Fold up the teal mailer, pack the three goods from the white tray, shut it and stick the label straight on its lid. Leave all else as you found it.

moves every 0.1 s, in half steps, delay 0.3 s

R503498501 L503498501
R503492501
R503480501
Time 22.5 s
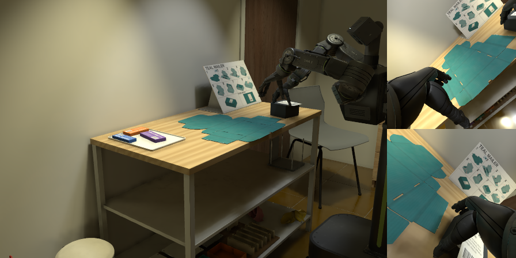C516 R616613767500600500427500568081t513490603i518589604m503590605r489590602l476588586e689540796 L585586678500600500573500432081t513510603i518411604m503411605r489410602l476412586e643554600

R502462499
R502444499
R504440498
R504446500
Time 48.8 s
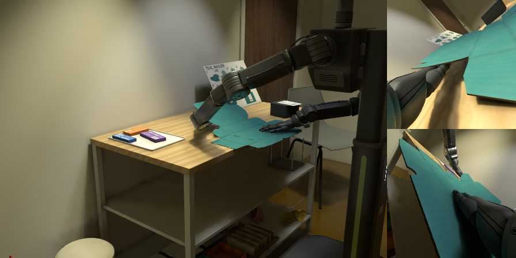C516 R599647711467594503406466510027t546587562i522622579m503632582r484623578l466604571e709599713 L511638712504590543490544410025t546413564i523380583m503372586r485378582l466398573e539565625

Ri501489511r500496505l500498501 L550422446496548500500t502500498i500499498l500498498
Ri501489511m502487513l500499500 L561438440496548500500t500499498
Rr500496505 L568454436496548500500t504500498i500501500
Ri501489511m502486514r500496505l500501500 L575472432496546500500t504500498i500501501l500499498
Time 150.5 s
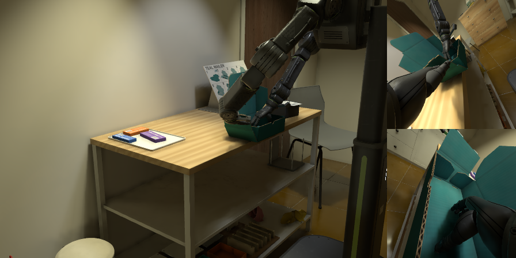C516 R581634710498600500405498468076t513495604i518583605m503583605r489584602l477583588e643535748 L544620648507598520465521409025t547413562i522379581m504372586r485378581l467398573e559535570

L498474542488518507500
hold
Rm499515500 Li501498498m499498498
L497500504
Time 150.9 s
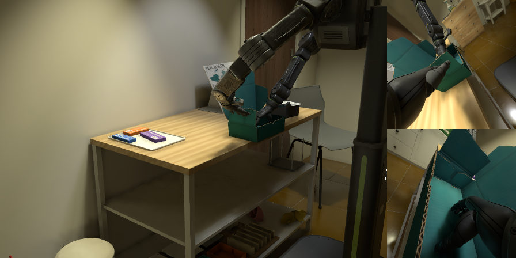C516 R581634710498600500405498468076t513495604i518584605m504583605r489584602l477583588e644535748 L544612659503600506447507416024t547413562i522380582m504372587r485378581l467397573e550531579

Lm499498497
Lm500501500
Lm500502501
Rt501500501 Lm500498497
L498504501m500496494
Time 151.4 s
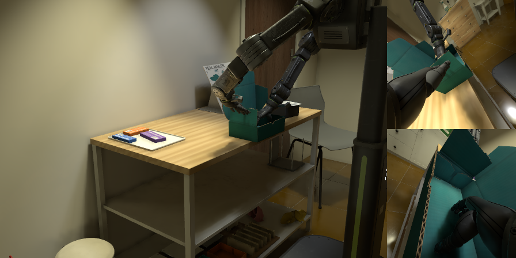C516 R581634710498600500405498468076t513495604i518584605m504583605r489584602l477583588e644535748 L544611661503600505445506417025t547413562i523379581m503371586r485378581l467397572e548531581

Rm498515499 Lm500496493
Lm500496493
Lm501497493
Lm501497493
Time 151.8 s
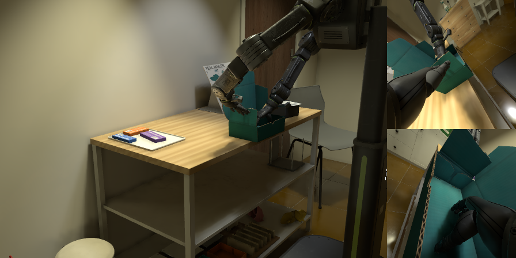C516 R581634710498600500405498468075t513495605i518584605m504583605r489584602l477583588e644535748 L544611661503600505445506417024t547413562i523379581m503374589r485378581l467397572e549531581

Lm501498494
Rt501499499
Lm500499501l499499498
Lt510508505i499504504m500500502r501501501
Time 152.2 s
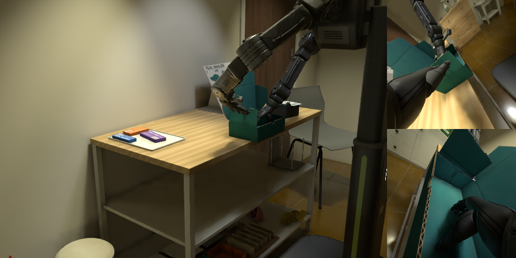C516 R581634710498600500405498468075t513495605i518584605m503583605r489584602l477583588e644535748 L544611661503600505445506417025t547413562i523379581m503371585r485378581l467397572e549531581

Lt519530519i497514514m500509511r501506506l500500499
Lt510555534i496524519m499525519r503516514l503504505
Lt480573537i496524516m500534519r503523516l507509510
Lt454571525i498518510m500525510r503523513l508511510
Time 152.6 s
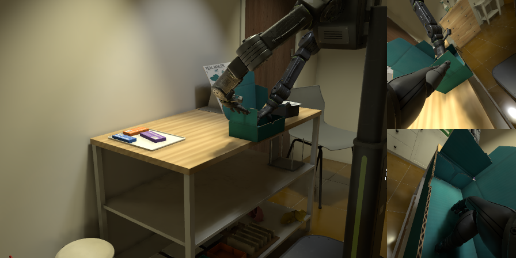C516 R581634710498600500405498468076t513495604i518584605m503583605r489584602l477583588e644535748 L544611661503600505445506417027t549414563i523380582m504370583r485378582l467397572e549531581

Lt458547510i499509504m500517504r502516507l506508506
Rm499515500 Lt475525499m500510502r501509504
Lt491510497m500508501l502504503
Lt493504498l501501501
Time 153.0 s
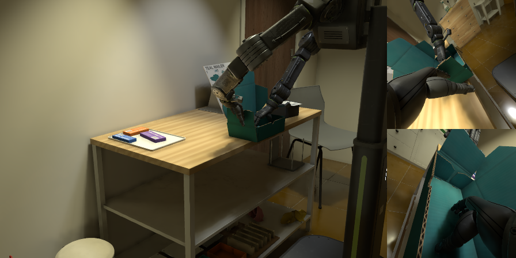C516 R581634710498600500405498468076t513495604i518584605m503583605r489584602l477583588e644535748 L544611661503600505445506417068t542486604i518407603m503403604r488401599l473406581e549531581

Rt502500501 Lm500502500
Lt496501500
Rm499515499 Lm500499500
Rt501500500 Lm500498500
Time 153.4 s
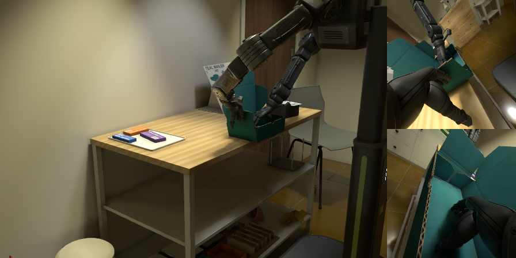C516 R581634710498600500405498468076t513495604i518584605m503583605r489584602l477583588e644535748 L544611661503600505445506417081t516510603i518411604m503414605r489409602l476412586e549531581

hold
Lt500498501i500505501m500502500r500502500l500501501
L501494511499502498500t500493501i500510501m500508499r500508500l500505503
L506486524499506498500t500488501i500514501m500511500r500512500l500509504
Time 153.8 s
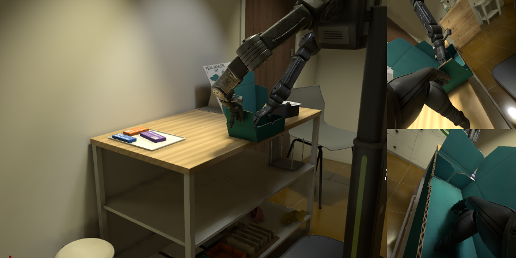C516 R581634710498600500405498468076t513495605i518584605m503583605r489584602l477583588e644535748 L544611661503600505445506417081t512511603i518411604m503413605r489410602l476412586e549531581

Rt501500499 L510476540502508499500t500488501i500512500m500512500r500511500l500509504
L515472549502510499500i500512500m500512500r500511500l500508503
L517472552502508499500t500496499i500505500m500505500r500511500l500508502
L517476552503510496500t500496498i500505500m500505500r500505500l501509501
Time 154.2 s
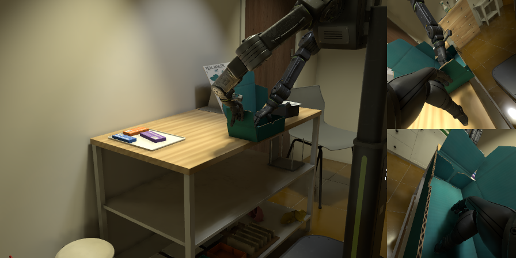C516 R581634710498600500405498468076t513495605i518584605m503583605r489584602l477583588e644535748 L545610663503600505444506418068t512503604i518423605m504422605r489419603l477419589e548531582

L520488553506510494500t500492499r500504500
Rt501501501 L522502554510510493500t500494500i500506499m500504499r500503500l500503500
L524514553512510489500t501480498i500512498m500506499
L526522552514512488500t502469493i499517497m500509498
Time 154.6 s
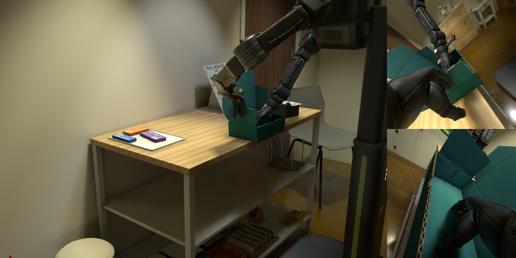C516 R581634710498600500405498468076t513495604i518584605m503584605r489584602l477583588e644535748 L548605671505600506439508421050t513495604i518432605m504432605r489430603l477430592e547532587

L520528546512512489500t500501500i500496501m500497501
Rm500510501 L517530539511510492500m500492502
Rm500507501 L513528527511504492500m499490502
Rt500505501i500499500m500501501 L510526518510498490500m499491501
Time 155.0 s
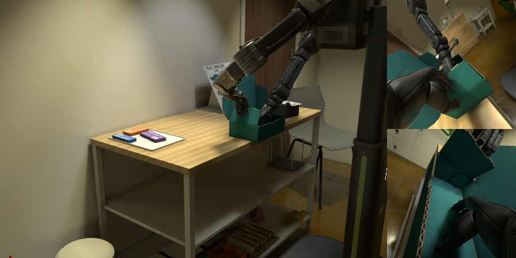C516 R581634710499600500405499468079t513494604i518583605m503588604r489584602l477583588e643535748 L553607680511599513435517426015t514470601i517446603m504441604r489434603l477431592e547537594

Rt500510502i500496501m500494501 L507526510512496489500i500496500
Rt500517502i500492501m500490501 L507532508512494489500m500494501
Rt501521502i500491501m501489501 L507538505510496493500i500497500
Rt501522502i500490502m501489502 L505540504
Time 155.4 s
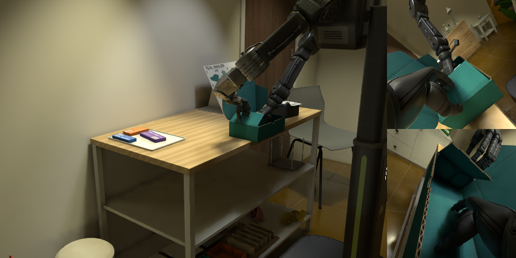C516 R581634710499600500405499468081t513494604i517583605m503594604r489584602l477583588e643535748 L555611685518597519434526429040t513487604i518435605m503433605r489433603l477431592e550542599

Rt501520502i500491502 L504540503494500506500i500501500m500498500
Rt501516502i500492502m500492502 L501538502484500513500i500501500
Ri500493501 L501536502476500522500m500501500
L501532502474498528500i500501500m500503500
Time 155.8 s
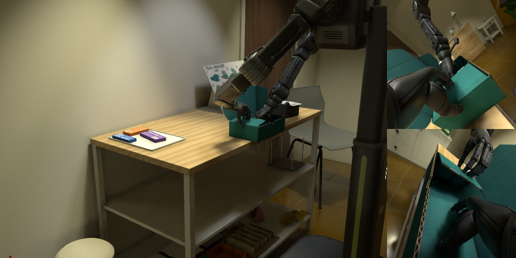C516 R581634710500600499405499468077t512497605i517582606m503590604r489584602l477583588e642535748 L556617686521595524437532429044t513488604i518432605m503430606r489433603l477431592e554547601

Rt501516501i500492501 L500526500484498534500m500504500
L497522499499498537500i500501500
L496518497514498538500m500503500
Rt501514501i500492501 L495516496521498539500i500502500
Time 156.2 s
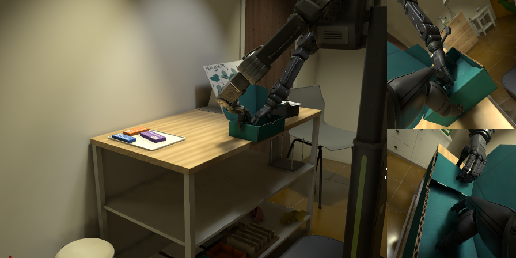C516 R581634710500600499405500468076t512498605i517582606m503590604r489584602l477583588e642534748 L556623685509599512434515426044t513488604i518433605m503431605r489433603l477431592e553546604

L495516496525498541500
L495516496526498540500
Rt501512501i500494501m500493501 L495518496526498540500
Rt501511501 L495516496526498540500
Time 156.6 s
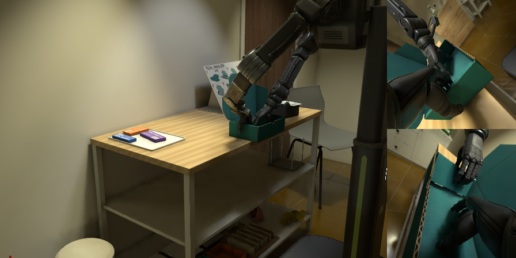C516 R581634710500600500405500468075t512498605i517582606m503590604r489584602l477583588e642534748 L555626685487597519433506426043t513488604i518432605m503433605r489433603l477431592e552545601

Rt501510501i500495501 L495514496524498535500i500503500
Rt500509501m500494501 L496512497520498528500
Rt500508501i500496501 L495508498512498518500i500504501m500499500
Rt501506501i500497501
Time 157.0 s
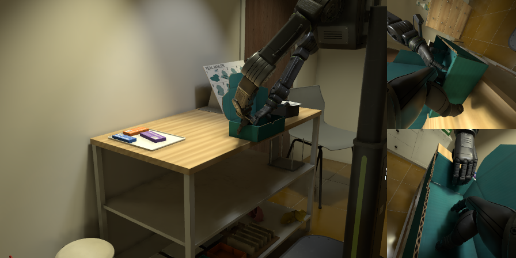C516 R581634710500600500405500468076t512498605i517582606m503590604r489584602l477583588e642534748 L554628685465588533433502426042t513488604i518432605m503434605r489433603l477431592e555546595

L496504500
Rt501505501m501495502
Li499504499
hold
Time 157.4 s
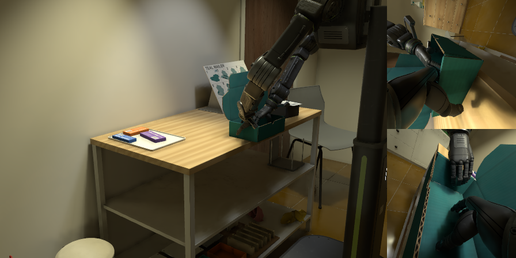C516 R581634710500600500405500468075t512498605i517582606m503590604r489584602l477583588e642534748 L553628685456581539434500425043t513488604i518433606m503433605r489433603l477431592e560549592

Rt500508501i500496500m500495501
Rt500509501 Lt500498500m500502500r500502500l500502500
L498500501496500497500t500495500i500501500m500505500r500505500l500506500
Rt501508501 L498498501492500493500m500505500r500506500
Rt501505501i500497501 Lt500496500i500501500m500503500r500506500l500505500
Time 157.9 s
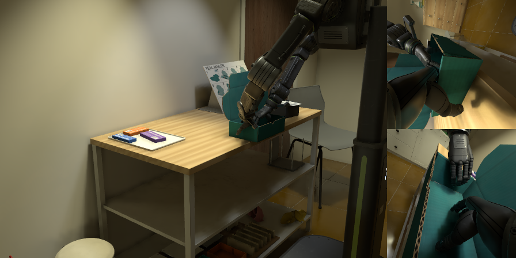C516 R581634710500600500405500468075t512498605i517582606m503589604r489584602l477583588e642534748 L553629685456581539434500425042t513488604i517433605m503433605r489433603l477431592e560550592

Rt501503501i500498501m500496502 L497498499499500498500t500496500i500501500m500500499r500506500l500505500
Rt500502500i500499500 L497500499504500503500t500496500r500506500l500505500
Rt500503500i500499500 L497502499506500506500t500496500r500501499l500505500
R508516502t500507501i500497501m500495502 Lt500496500i500501500l500505500
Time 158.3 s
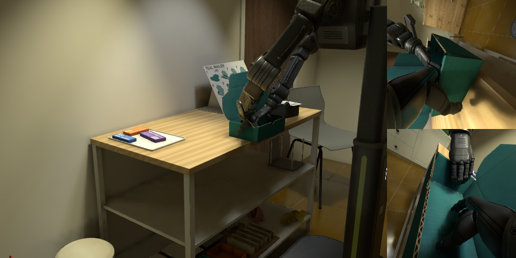C516 R581634710500600500405500468075t512498605i517582605m503589604r489584602l477583588e642534748 L553628685458583537434500425037t513483604i517433606m503436606r489439603l477437592e559549592

R508506502t500506501m500495501 Lt500496500l500505500
R505492502501502497500t500504501i500498501 Lt500496500i501500500m500500501l500505500
R502478499501506497500t500504500i500497500e489476508 L500500500t500496500r500501500l501505500
R493474492501516497500t500506500i500496500m500495501e487480505 Lt500497500l501500500
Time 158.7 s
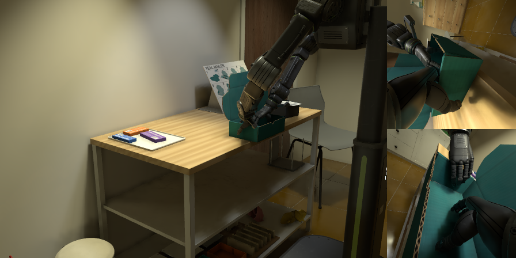C516 R581634710500600500405500468075t512498605i517582605m503589604r489584602l477583588e642534748 L553629685456581539433500425033t513479604i517432606m503435605r489439602l476443592e560549592

R486476483500530500500t500493499i500503499e488494495 Lt500501500m500501500r500499500l500495500
R478488476500540500500 Lt501489496i499507499m500504498l500489500
R474494473500546500500t500492499 Lt503474489i499516497m500509497r500501500
R472498474500548500500 Lt505463480i499523495m501512497r501504499
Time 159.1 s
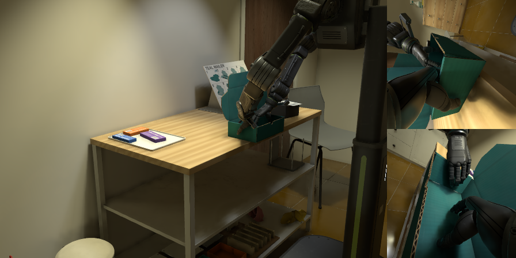C516 R581631710501600500404501471066t513503606i517579606m503584605r489584602l477583588e641532749 L552629685456581539434500425030t513476605i518431606m503435606r489440602l477448592e560550591

R473500476500548500500 Lt504470483m501510497
R473500476501548502500 Li500521495m501512497r500505499l500502500
R472500474501548502500 Lt502473484i500522494m500513496
R474498473501550502500e479530452 Li500522494
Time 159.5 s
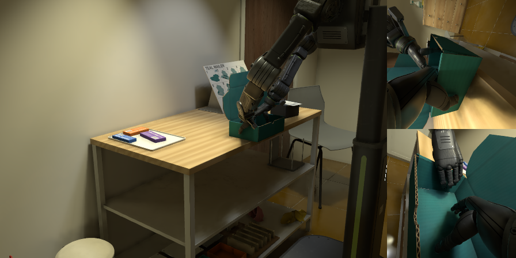C516 R576630706502600499400502496076t512495605i517583605m503584605r489584602l477583588e639535746 L552629685456581539434500425018t514467602i517435605m503438604r489441602l477438592e560549591

R473498471500550500500 Lr500504499l500502500
R472500474500548500500 Lt502471484i500521494m501512497r501504499l500502500
R471502477502546499500
R477510483503536501500 Lt501478489i499514496m500508498l500502500
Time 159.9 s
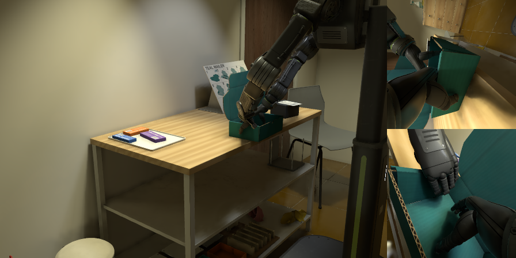C516 R571630702501600499403501525076t512495605i517583605m503584605r489584602l477583588e637540739 L552629685456581539434500425015t514466602i517438605m503440604r489443602l477440592e560549591

R482518492503524501500 Lt500486494i499509498r500503499
R488526502501512502500 Lm500507498
R494530506 Lt501483492i500511497m500508498l500502500
R496526505 Lt501479489i500513496r500504499
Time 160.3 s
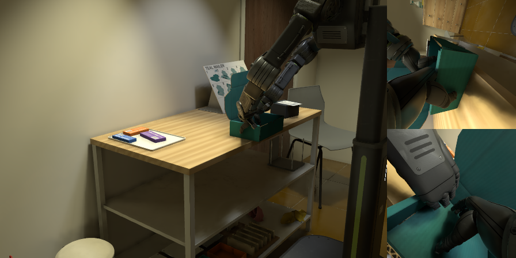C516 R566630698502600499414502550076t512495605i517583605m503584605r489584602l477583588e633545730 L552629685456581539434500425004t514461601i518444604m504444604r490445601l477442592e560549591

R502524504 Lt500484492i500510497m500507498r500503500
R504522503m500503501 Lt501481489i499511496m501508497r500503499l500502500
Rm501504502 Lt502477486i499513495m501509496r500504499
R504520503i501501500m501505502 Lt502474483i499515494m500510495r501505498
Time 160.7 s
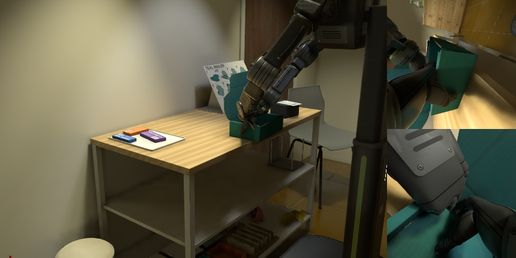C516 R564634698500600500416500555075t512495605i517583605m503581604r489584602l477583588e632547725 L552629685456581538434500425004t514461602i518445604m503445605r490445601l477444592e560549592

Rt501501500m501506502 Lm500510496
Rt501502500 Lt502473483i499517494m500511496l500502500
Rm501508503
Ri501502500 Lm501511495r500505499l500502499
R501500502500500500500t501503501m501509503 L499500503500500500500
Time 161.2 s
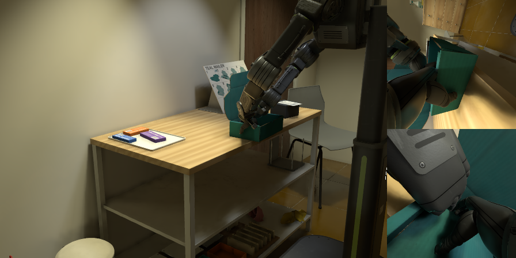C516 R563634698499600501417499555075t512494604i517582606m503580604r489584602l477583588e632547724 L553629685456581539434500425003t514461602i517445604m503446605r490446601l477446592e560549592

Rm501510502
R499502503t501503501
Ri499499500m501507500 L502500499
Rm501504500
R503506501m500502500
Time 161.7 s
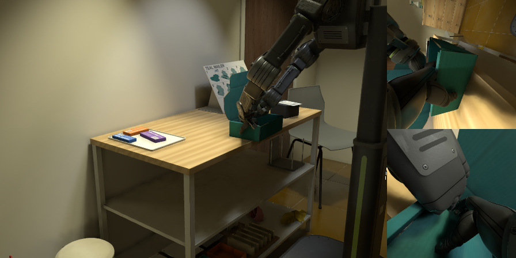C516 R563633698498600502417497555077t513495604i518585606m504584606r489584602l477583588e633548725 L552629685456581538433499426003t513462602i517445604m504446605r490447601l477447591e560549592

R505510502496500497500m500500499
R508516502495500496500m500498500
R508520502494500494500t501501500m500497500
R510524501m499496501
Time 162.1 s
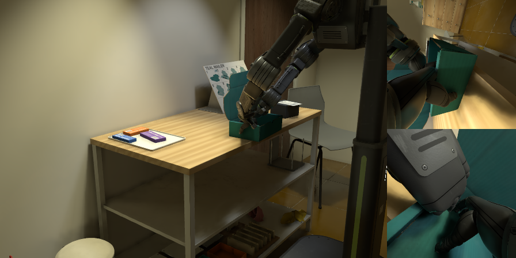C516 R563633698498600501417498555078t512496605i517584606m504589606r489584602l477583588e632548725 L552629685456581538433499425003t513462602i517445604m504446605r490447601l477447591e560549592

Rt501500500m499494501
Rm499493502
Rm499491503
Ri501499500m499490503
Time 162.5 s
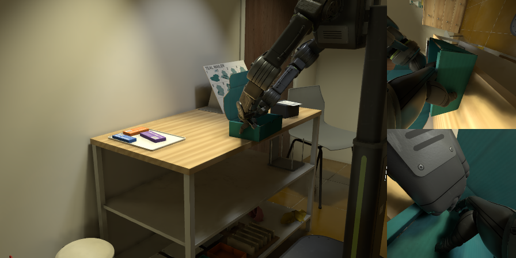C516 R563634698499600500417500556079t513496604i517584605m504590604r489584602l477583588e632548725 L552629685456581538433499425003t513462602i517445604m504446605r490447601l477447591e560549592

Rm499489503 Lt502474484r500506498l501501500
R510522501497500495500m498488503 Lt501485492i500509497m500506498r500503499
Rm498487503 L502504499t500498500i500501500m500501500r500501500l500501500
Rt501500501m498486503 L502508499t500501500i500499500m500499500r500499500l500499500
Rm498485503 L502512499i500499500m500499500r500498500l500498500
Rm498484503 L500516500
Rm498483503 L500518500
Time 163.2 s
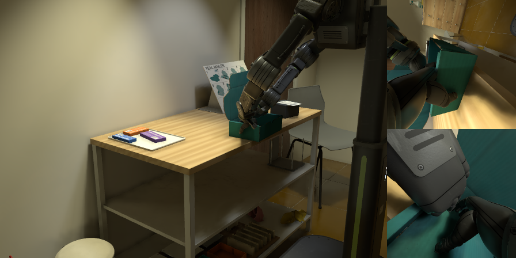C516 R563634698499600500417499555079t513495604i518584605m504589604r489584602l477583588e632548725 L552629685456581538433499425005t513463603i517445605m504446605r489446601l477447591e560549592

Rm498481503 L500522500r500501500l500501500
Rm498480503 L499526498r500503500l500501500
Rm498479503 L499528498t501498499
Rm498478502 L499532498i500502500m500502500
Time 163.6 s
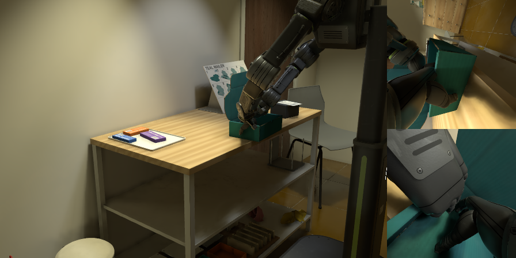C516 R563634698499600500417499555078t513495605i518583605m504589604r489584602l477583588e632548724 L552630685457582538434500425008t513464603i517444605m504444605r489445602l477445591e559549593

Rt501499499m498477502 L498534496t501497499i500503500m500503500
Rm498475501 Li500504500
Rm498474501 Lt502496499i500504500r501502500
Rm498473501 Lm500502499
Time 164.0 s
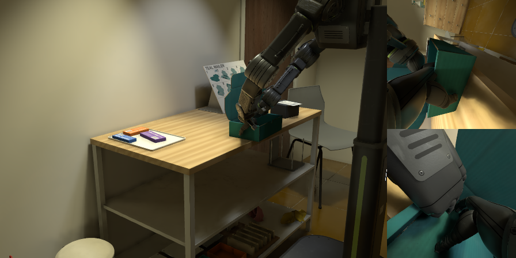C516 R563634698499600500416499555078t513496605i518583605m504590605r489584602l477583588e632548724 L553631685459583538434501425008t513465603i517444605m504445605r489447602l477446591e557548595

Rm498472501 L496532497t502495498i500504499
Rm499472500 Li500504499m500503499r500501499
Rm500473500 Li500504498r500501499
Lt502493498i500504499
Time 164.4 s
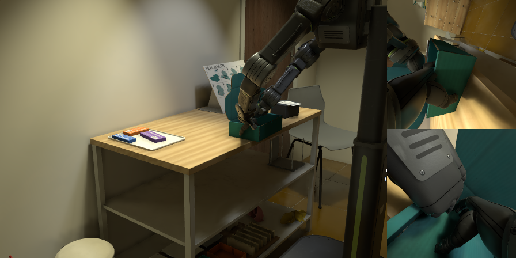C516 R563634698499600500416499555079t513495604i518583605m503589605r489584602l477583588e632548724 L553631685460584538434502425006t512465603i517446605m504446605r490447602l477446591e556547596

Rt498501501 Lt502491497
Ri499501500m500489502 Lt503491497
Rm500491502 L497522499t503490496r500501500
Rt498502500m500493503 Lt503493496i500500499m501498499r500497500l500496500
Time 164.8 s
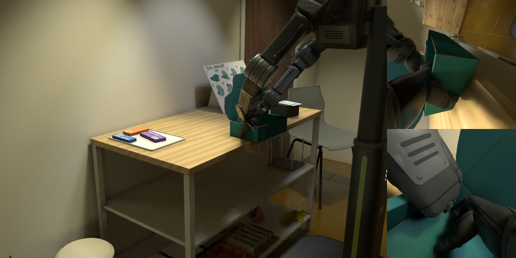C516 R564634698498600501417498555072t514494604i518583605m502573604r490584602l477583588e633548724 L553632685459583537434500425006t513467603i517449604m504448605r490448601l477446591e557548596

Rt497501500m500495503 L497520499t502508499i501491500m501491500r500493500l500490500
Rm500497504 L497518499t502518501i501483500m500484500r500486500l500487501
Rm501499504 L499512498t501522502i501483501r500487501l500491500
R504524503m501500504 L500508500t499516502i500492501m499493501l500494500
